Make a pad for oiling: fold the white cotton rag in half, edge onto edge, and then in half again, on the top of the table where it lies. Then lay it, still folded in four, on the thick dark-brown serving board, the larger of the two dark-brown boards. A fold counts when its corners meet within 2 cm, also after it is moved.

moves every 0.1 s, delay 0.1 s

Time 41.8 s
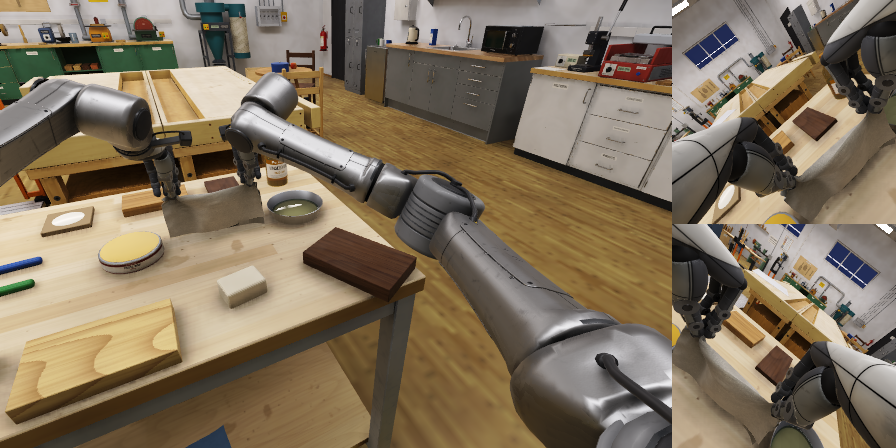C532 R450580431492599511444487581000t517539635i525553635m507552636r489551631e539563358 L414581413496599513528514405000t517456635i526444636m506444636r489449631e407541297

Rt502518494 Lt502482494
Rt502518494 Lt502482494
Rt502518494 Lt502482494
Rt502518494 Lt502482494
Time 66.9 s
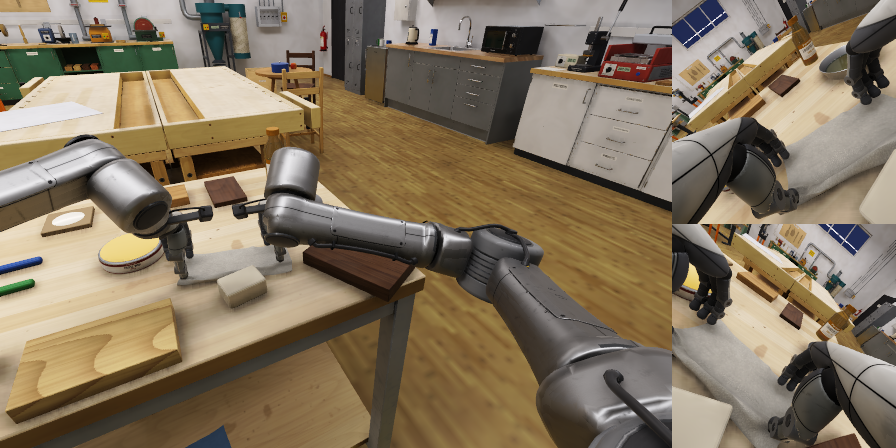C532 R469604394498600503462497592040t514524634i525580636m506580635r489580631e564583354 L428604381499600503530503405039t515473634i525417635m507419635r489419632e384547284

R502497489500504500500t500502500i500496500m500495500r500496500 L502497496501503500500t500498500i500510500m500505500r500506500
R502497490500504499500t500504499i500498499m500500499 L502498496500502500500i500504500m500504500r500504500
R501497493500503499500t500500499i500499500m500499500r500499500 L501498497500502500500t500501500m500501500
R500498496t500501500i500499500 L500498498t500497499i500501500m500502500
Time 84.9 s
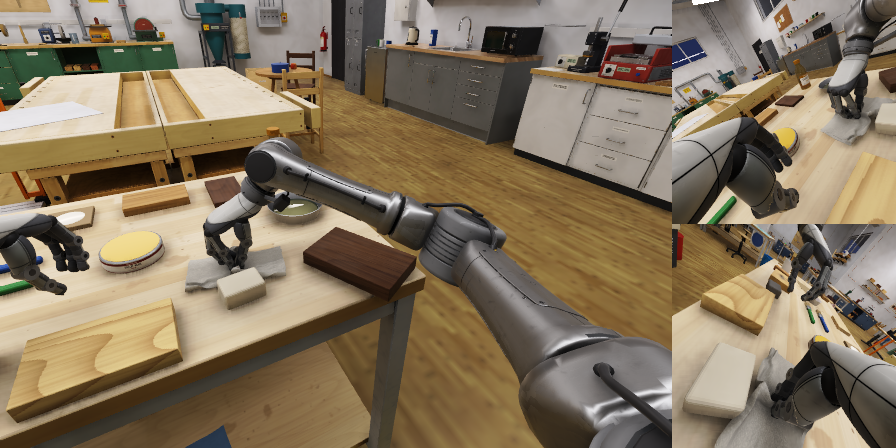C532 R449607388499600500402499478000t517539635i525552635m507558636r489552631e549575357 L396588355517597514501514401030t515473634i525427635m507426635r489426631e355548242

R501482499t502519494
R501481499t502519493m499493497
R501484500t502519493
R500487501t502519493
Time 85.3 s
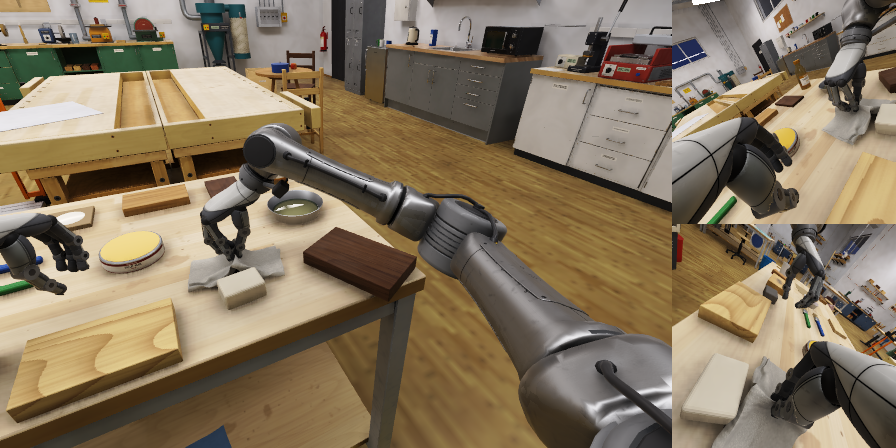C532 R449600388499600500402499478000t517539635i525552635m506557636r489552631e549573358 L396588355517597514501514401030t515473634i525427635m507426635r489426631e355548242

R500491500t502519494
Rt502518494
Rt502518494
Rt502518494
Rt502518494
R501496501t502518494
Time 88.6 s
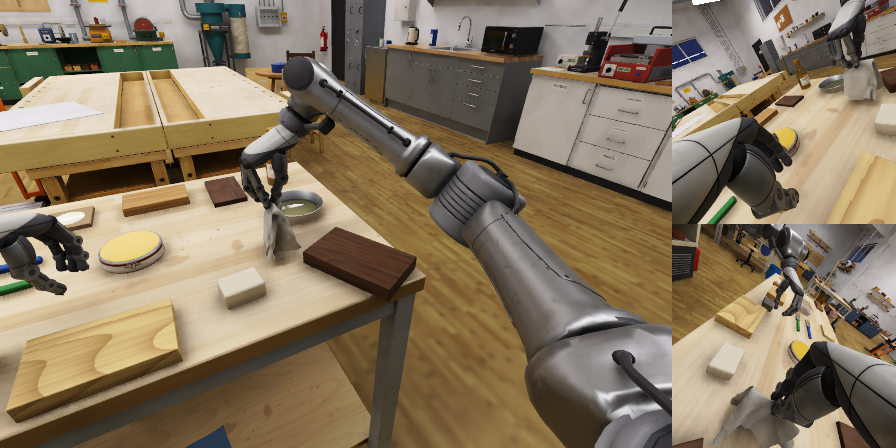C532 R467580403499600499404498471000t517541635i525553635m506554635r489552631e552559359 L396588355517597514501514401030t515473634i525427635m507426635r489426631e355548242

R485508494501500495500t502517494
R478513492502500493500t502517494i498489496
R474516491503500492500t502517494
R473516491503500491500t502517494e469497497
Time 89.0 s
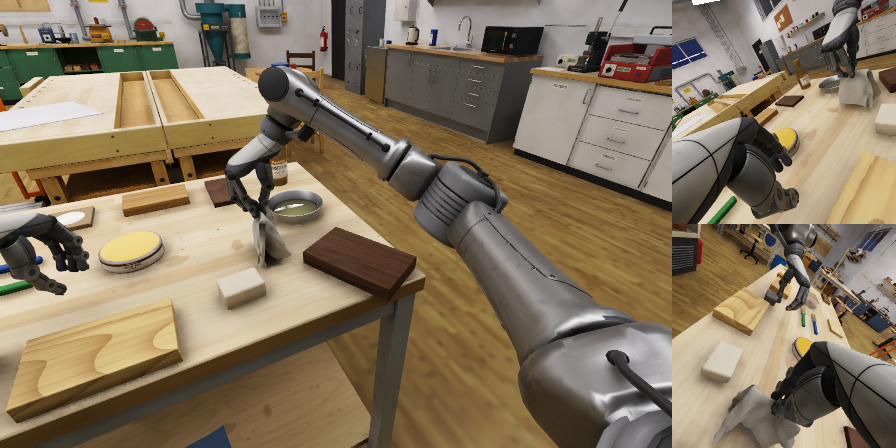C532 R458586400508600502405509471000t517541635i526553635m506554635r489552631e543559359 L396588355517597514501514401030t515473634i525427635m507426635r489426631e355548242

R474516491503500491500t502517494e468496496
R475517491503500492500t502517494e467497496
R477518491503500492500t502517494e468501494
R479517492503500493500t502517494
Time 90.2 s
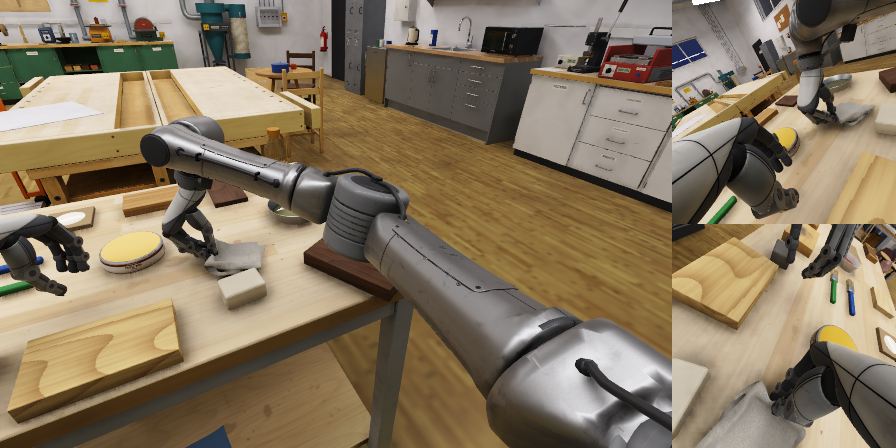C532 R434606393536593511411538474000t517541635i526553635m506554635r489552631e511560352 L396588355517597514501514401030t515473634i525427635m507426635r489426631e355548242

Rt502517494
Rt502517494
Rt502517494
Rt502517494
Rt502517494
Rt502517494
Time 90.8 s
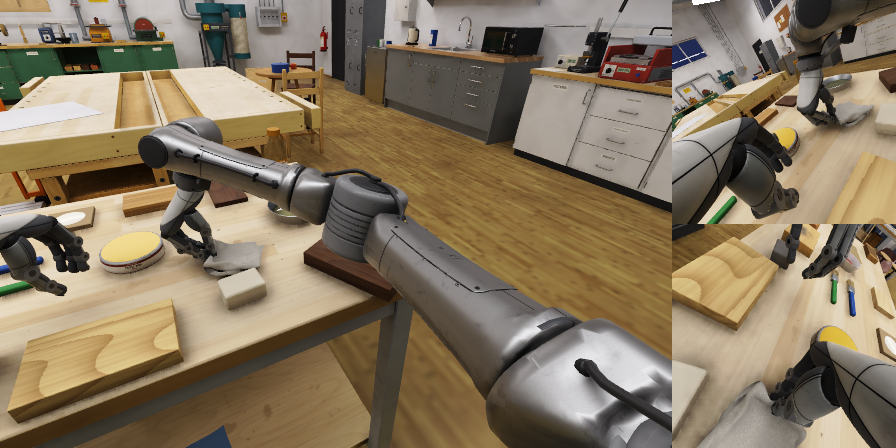C532 R434606393536593511411537474000t517541635i526553635m506554635r489552631e512560352 L396588355517597514501514401030t515473634i525427635m507426635r489426631e355548242

Rt502517494
Rt502517494
Rt502517494
Rt502517494
R503498500t502517494
R506494501499500502500t502517494
R509488503498501505500t502517494
R512481505497503509500t502517494
R515476507497504511500t502517494
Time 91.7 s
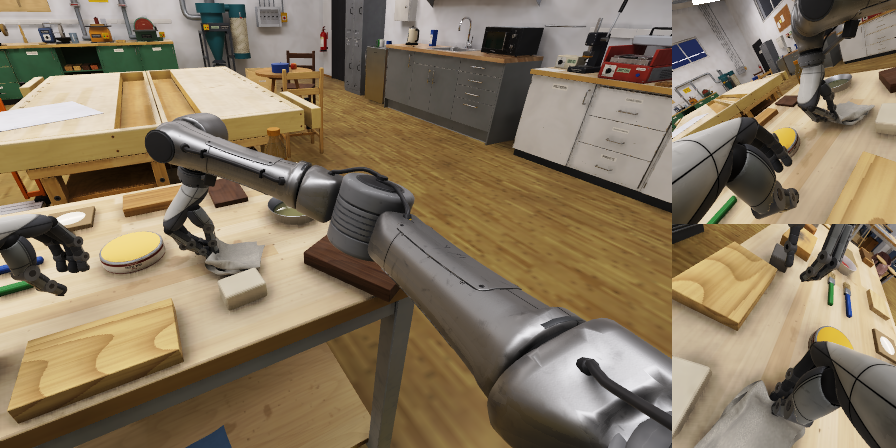C532 R436604394533594510410534474000t517541635i526553635m506554635r489552631e515559353 L396588355517597514501514401030t515473634i525427635m507426635r489426631e355548242

R516474509495506511500t502517494
R515474510493508511500t502517494
R513474512491510510500t502517494
R512475513490512508500t502517494
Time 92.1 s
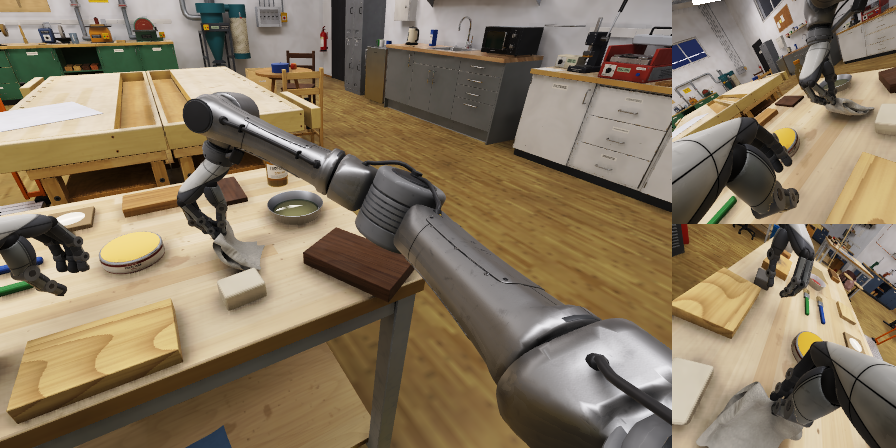C532 R441592398515599499403515482000t517541635i526553635m506554635r489552631e527558357 L396588355517597514501514401030t515473634i525427635m507426635r489426631e355548242

R510477512490513507500t502517494
R508480512491514506500t502517494e504490501
R506484512491515506500t502517494
R505487512492515506500t502517494
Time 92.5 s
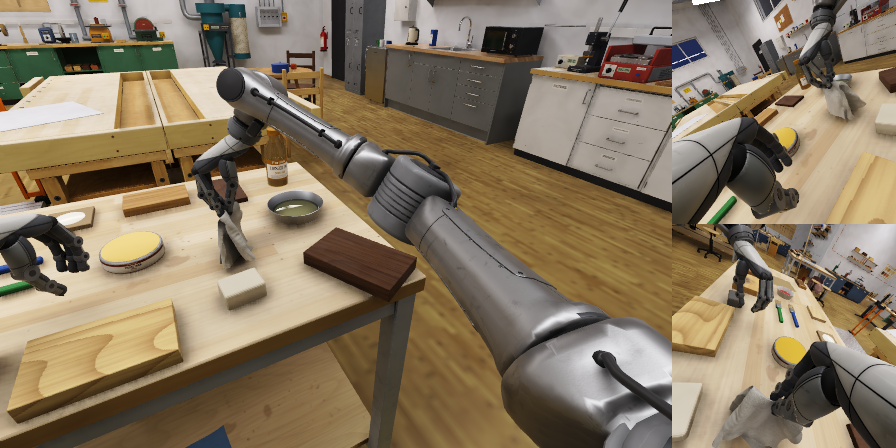C532 R444582403504598482400504500000t517541635i526553635m506554635r489552631e530554358 L396588355517597514501514401030t515473634i525427635m507426635r489426631e355548242

R504490511493515506500t502517494
R503493512494516506500t502517494
R502494512494517505500t502517494
R501496511494517505500t502517494
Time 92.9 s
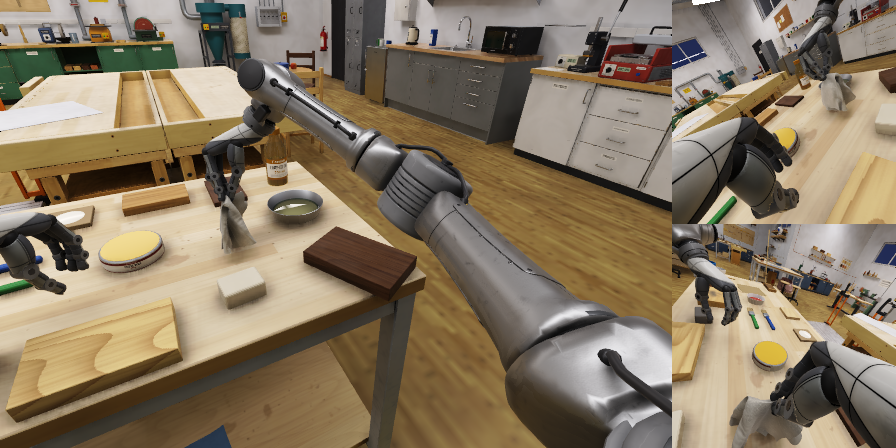C532 R445579408491596473402497521000t517541635i526553635m506554635r489552631e533555358 L396588355517597514501514401030t515473634i525427635m507426635r489426631e355548242

R500497511495517505500t502517494
R499498512495517505500t502517494
R499498511495517505500t502517494
R499499511495517505500t502517494
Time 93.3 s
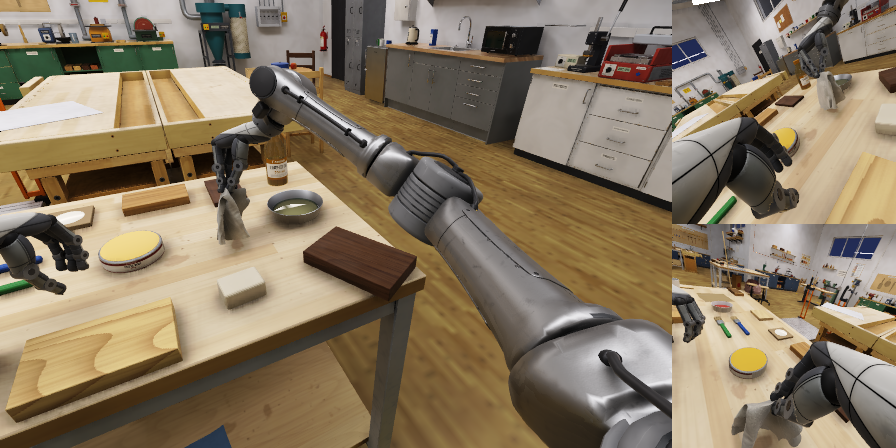C532 R443577414476592469413493548000t517541635i526553635m506554635r489552631e538558359 L396588355517597514501514401030t515473634i525427635m507426635r489426631e355548242

R500499511495517505500t502517494
R499498511495517505500t502517494
R499499511495517505500t502517494
R499499510496517505500t502517494e505506500
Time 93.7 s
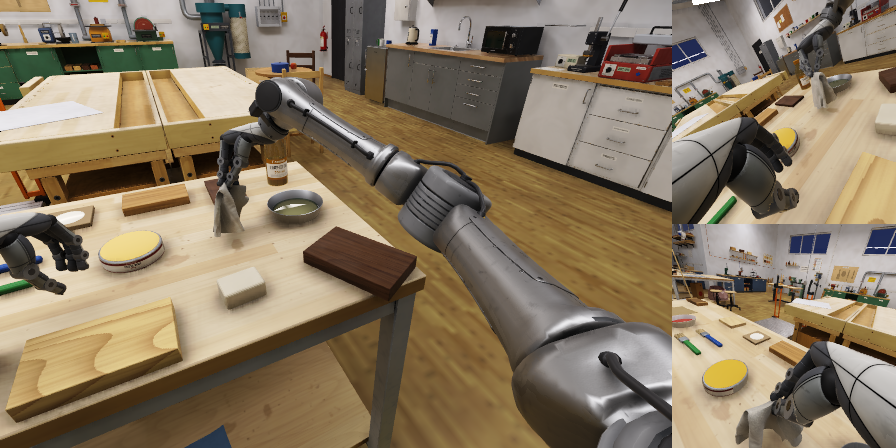C532 R442577420461587470428492569000t517541635i526553635m506554635r489552631e542562359 L396588355517597514501514401030t515473634i525427635m507426635r489426631e355548242

R500499510496517505500t502517494e505503501
R499499510495517505500t502517494e500506500
R499499511495517505500t502517494e498508499
R498499510495517505500t502517494e497505500
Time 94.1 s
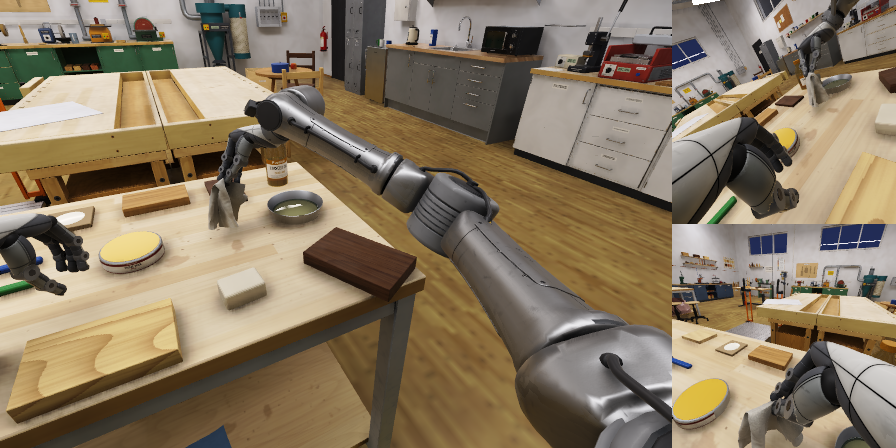C532 R441577425448582475449494586000t517541635i526553635m506554635r489552631e544564359 L396588355517597514501514401030t515473634i525427635m507426635r489426631e355548242

R499498510495517505500t502517494e497505499
R499498510495517505500t502517494
R499499509496516504500t502517494
R498499507496513503500t502517494
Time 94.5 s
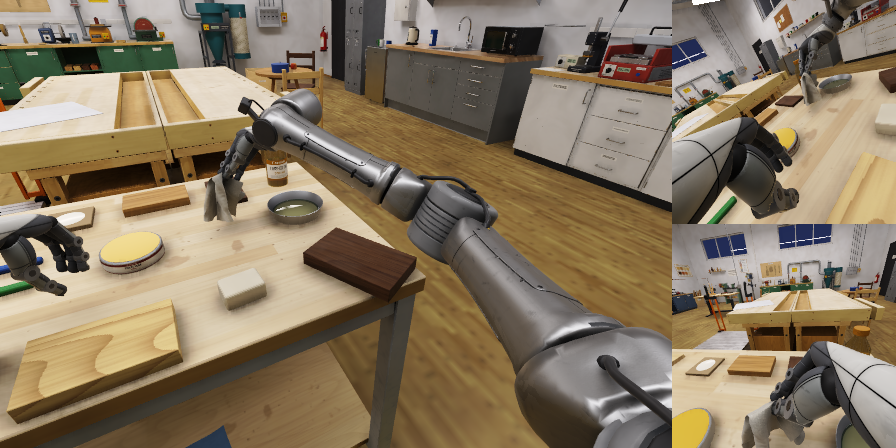C532 R439577430437576484472498596000t517541635i526553635m506554635r489552631e544567358 L396588355517597514501514401030t515473634i525427635m507426635r489426631e355548242

R499499503498507502500t502517494
Rt502517494
Rt502517494
Rt502517494
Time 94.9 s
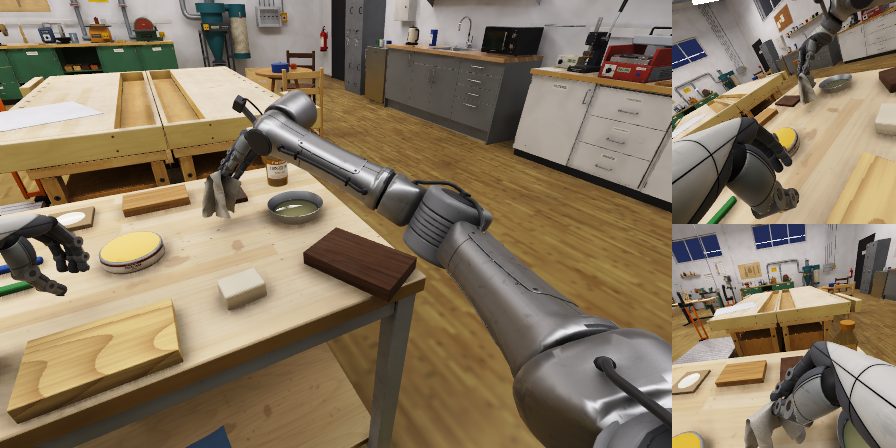C532 R439577432434574487481500598000t517541635i526553635m506554635r489552631e543568358 L396588355517597514501514401030t515473634i525427635m507426635r489426631e355548242

Rt502517494
Rt502517494
Rt502517494
Rt502517494
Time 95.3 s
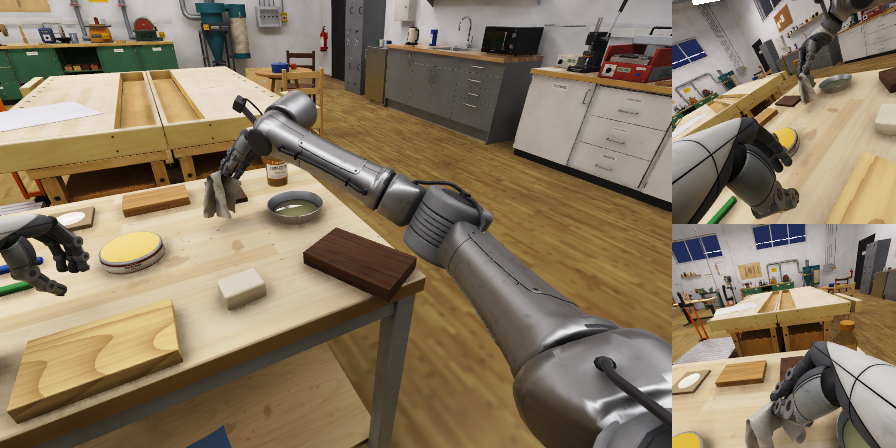C532 R439577432434574487481500598000t517541635i526553635m506554635r489552631e543568358 L396588355517597514501514401030t515473634i525427635m507426635r489426631e355548242

Rt502517494
Rt502517494
Rt502517494
Rt502517494
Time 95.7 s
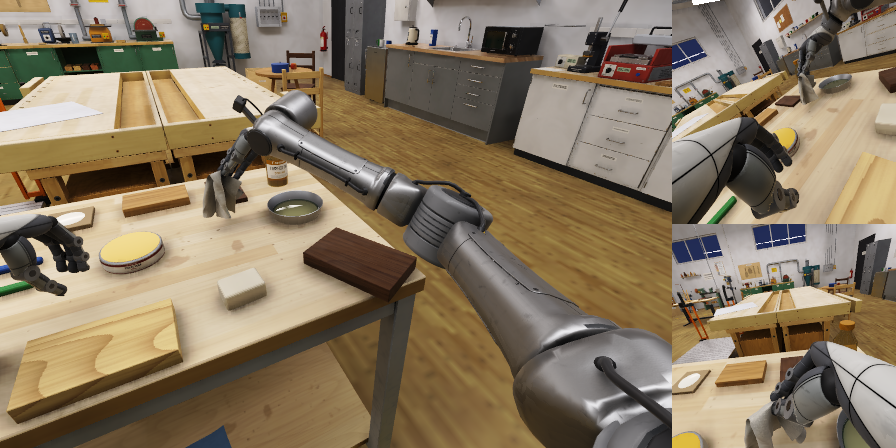C532 R439577432434574487481500598000t517541635i526553635m506554635r489552631e543568358 L396588355517597514501514401030t515473634i525427635m507426635r489426631e355548242

Rt502517494
Rt502517494
Rt502517494
Rt502517494 L501499499500500499500t500501500i500498500m500499500r500499500
R501497498500500499500t502517494 L502496502500499496500t499504500i500495500m500495500r500495500
R501496496501499498500t502517494 L503493506500497492500t499508500i500492500m500492500r500492500
R502494492502498495500t502517494 L505490509501495487500t498510500i500490500m500490500r500489500
R503492489502497493500t502517494 L506489511501495484500t498511500i500489500m500489500r500489500
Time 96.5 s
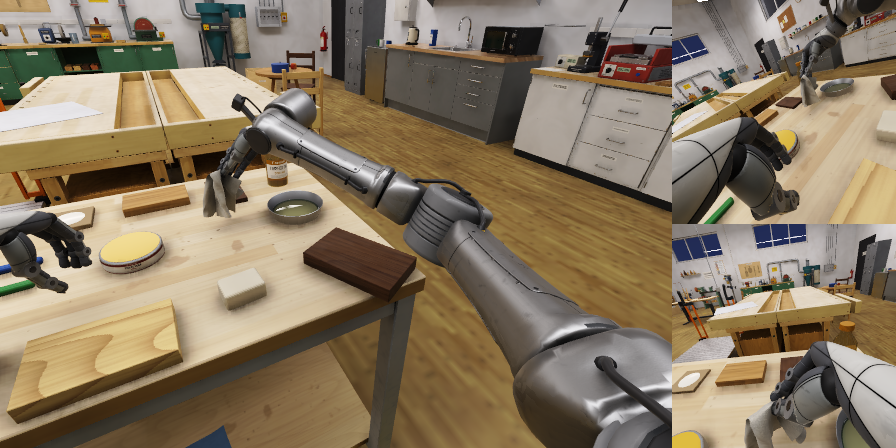C532 R439576431436576487480499598000t517541635i526553635m506554635r489552631e543566358 L397586357525596515505514401041t514478634i525420635m507420635r489420631e355550243

R502490487503495492500t502517494 L506488512501495483500t498511500i500489500m500489500r500489500
R502490487503495492500t502517494 L506488513502494483500t498510500i500490500m500490500r500491500
R502489487503495491500t502517494 L507489513502494483500r500494500
R503489487503495491500t502517494 L508489512502494483500
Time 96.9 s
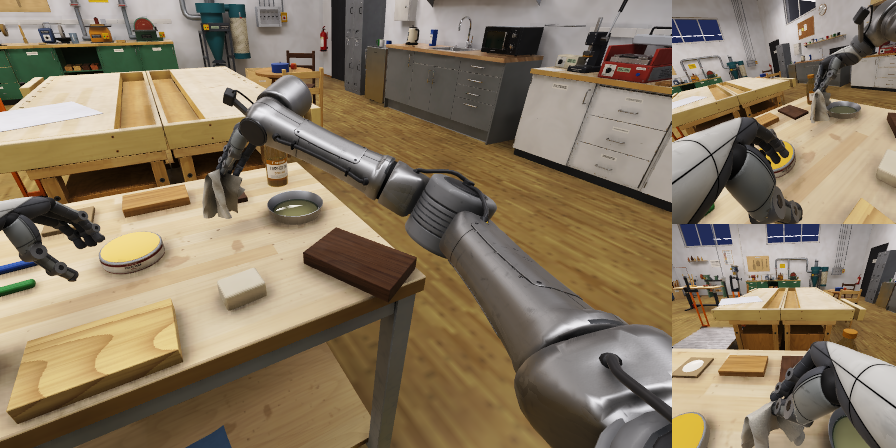C532 R440572426447584487474498596000t517541635i526553635m506554635r489552631e543561359 L400581363547586520517513402068t512491634i525407636m507407636r489407631e356555246

R503489487504495491500t502517494 L508490513502494483500
R503490486504495491500t502517494 L509491514502495483500
R502490486503495491500t502517494 L510491514503495483500
R502490487503495491500t502517494 L511493514503495483500
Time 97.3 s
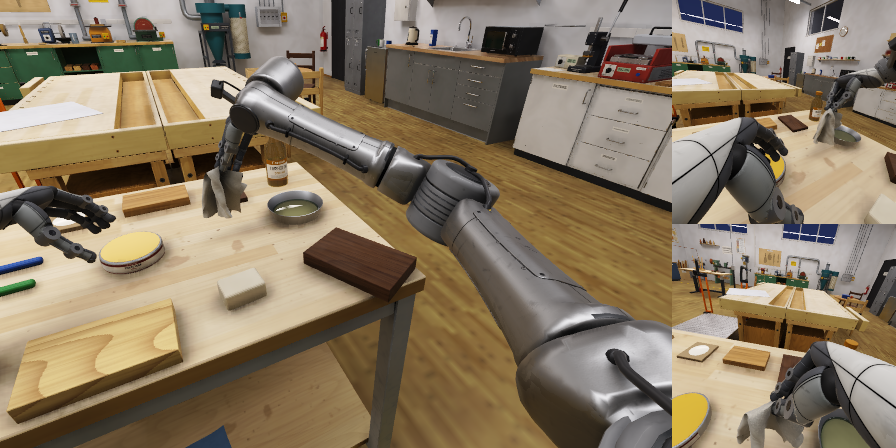C532 R442569421459591489466496594000t517542635i526553635m506554635r489552631e543556359 L404577369566571526528509404071t511493634i525405635m507405636r489405631e358561249

R502489487503495491500t502517494 L513494516504495483500
R502489487503495491500t502517494 L514495517505494484500
R502490486503495491500t502517494 L516496517505494484500
R502490486503495491500t502517494 L517498518505495483500
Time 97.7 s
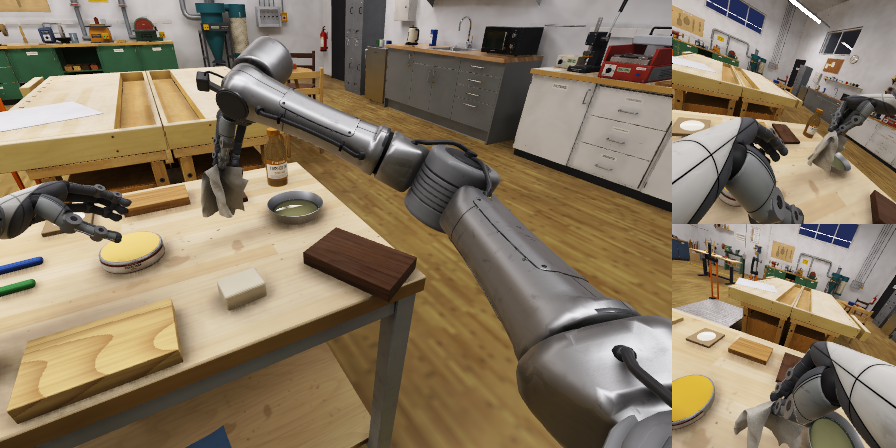C532 R443565416471595490460497592000t517542635i526553635m506554635r489552631e542552359 L409574376577554534536507407071t511493634i525405635m507405635r489405631e360567252

R502490486503496492500t502517494 L517498518506495483500
R502490487503496492500t502517494 L518499519506494484500
R503491487503495491500t502517494 L519498519506494484500
R503491488503495492500t502517494e495487498 L518498518506494484500
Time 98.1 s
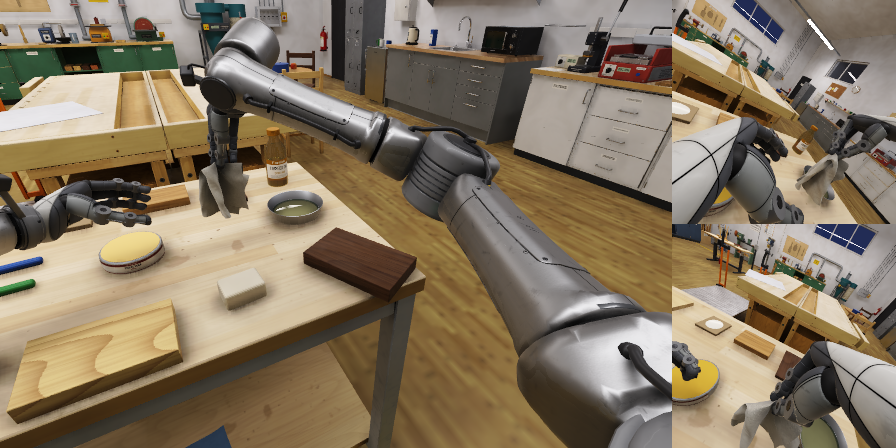C532 R444561410486599494453498588000t517542635i526553635m506554635r489552631e540546359 L418572386585528544545504411071t511493634i525405635m507405635r489405631e367580259

R502493490502497494500t502517494 L515498515505495486500
R501494493501498496500t502517494 L512498511503497490500
Rt502517494 L507498505502498495500
Rt502517494 L502499500501499498500
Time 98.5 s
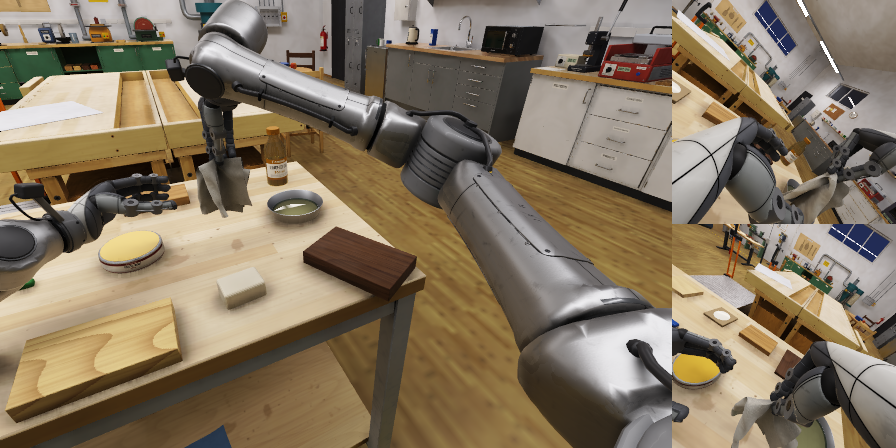C532 R444558407494600496449500586000t517542635i526553635m506554635r489552631e539542358 L423570392586510550551500414071t511493634i525405635m507405635r489405631e372586264

Rt502517494
Rt502517494 L501499499
Rt502517494
Rt502517494
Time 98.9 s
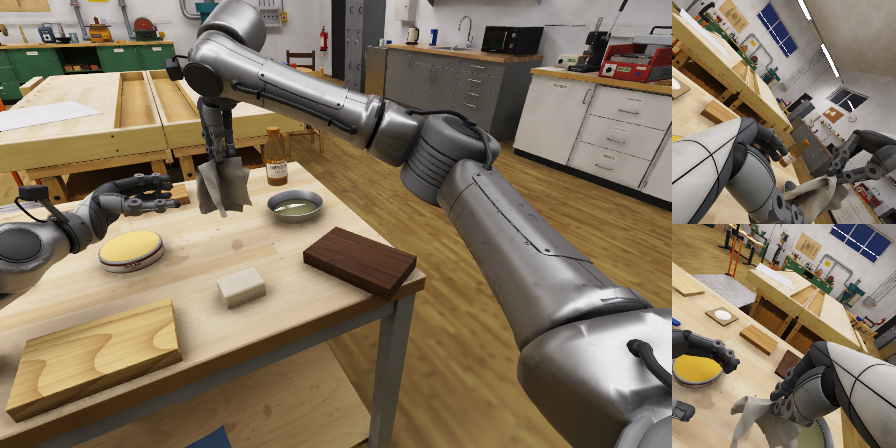C532 R445558407494600496449500586000t517542635i526553635m506554635r489552631e539542358 L423571392586508551551500414071t511493634i525405635m507405635r489405631e372587264

Rt502517494
Rt502517494
Rt502517494 L501498498
R500499498t502517494
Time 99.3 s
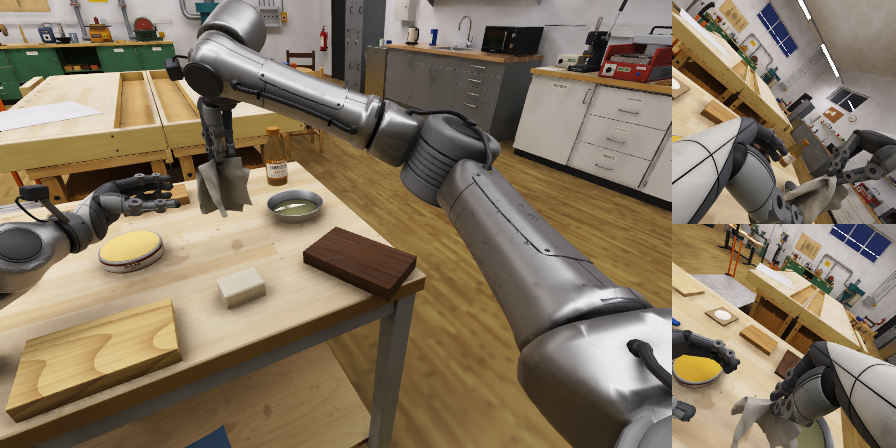C532 R444558407494600496449500586000t517542635i526553635m506554635r489552631e539542358 L423571393586508551551500414071t511493634i525405635m507405635r489405631e372587264

Rt502517494 L501498498
Rt502517494
Rt502517494
Rt502517494
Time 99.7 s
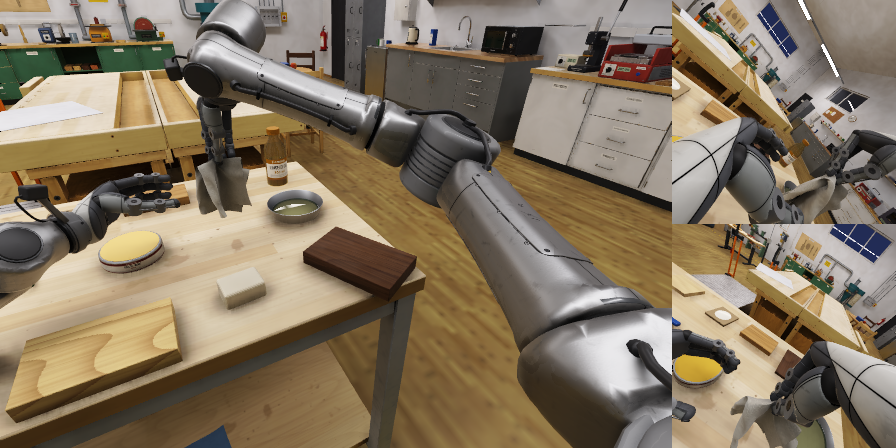C532 R444558407494600496449500586000t517542635i526553635m506554635r489552631e539542358 L423570392586508551551500414071t511493634i525405635m507405635r489405631e372587263

Rt502517494
Rt502517494
Rt502517494
Rt502517494 L505500500
Rt502517494 L511501502500501500500
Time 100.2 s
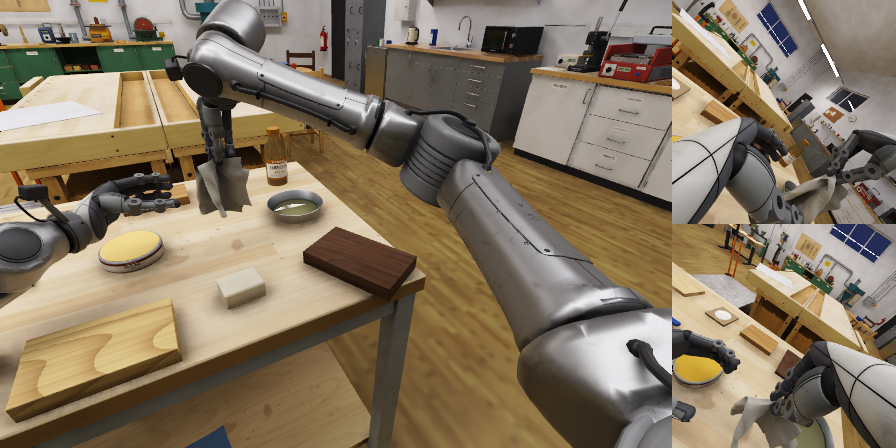C532 R444558407494600496449500586000t517542635i526553635m506554635r489552631e539542358 L424571392586508551551500414071t511493634i525405635m507405635r489405631e372587264

Rt502517494 L518503506
Rt502517494 L524504508500502500500
Rt502517494 L526504509
Rt502517494 L525502509500501500500
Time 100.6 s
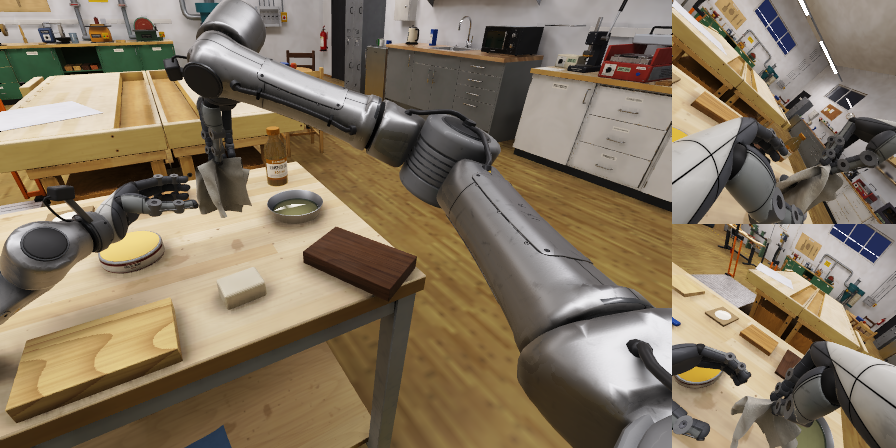C532 R444558407494600496449500586000t517542635i526553635m506554635r489552631e539542358 L433573396587508549549500413071t511493634i525405635m507405635r489405631e377588269

Rt502517494 L522501509
Rt502517494 L520500508
Rt502517494 L518499507
Rt502517494 L514500506
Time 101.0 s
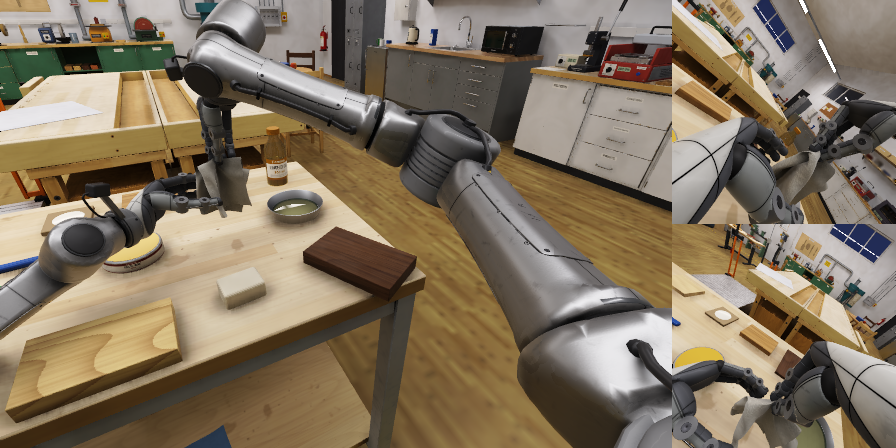C532 R444558407494600496449500586000t517542635i526553635m506554635r489552631e539542358 L442574400587508548548500412071t511493634i525405635m507405635r489405631e381586274

R500499499t502517494 L508499503
Rt502517494
Rt502517494
Rt502517494
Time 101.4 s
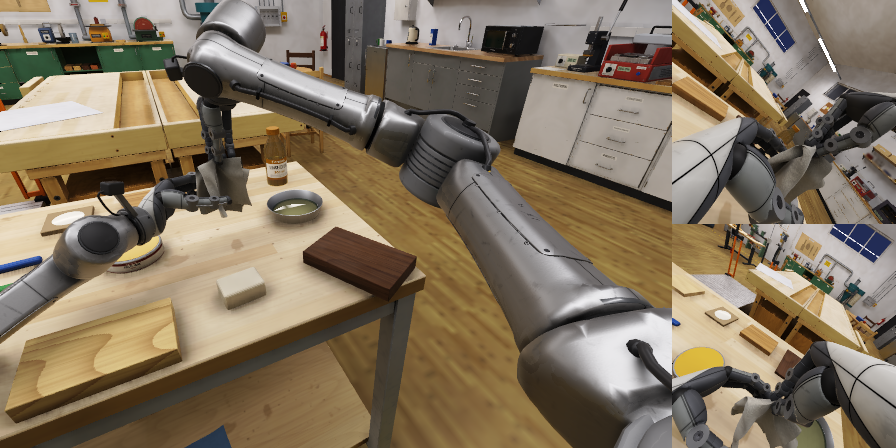C532 R444558407494600496449500586000t517542635i526553635m506554635r489552631e539542358 L444574401587508548548500412071t511493634i525405635m507405635r489405631e382585275

Rt502517494 L501498498
Rt502517494
Rt502517494
Rt502517494
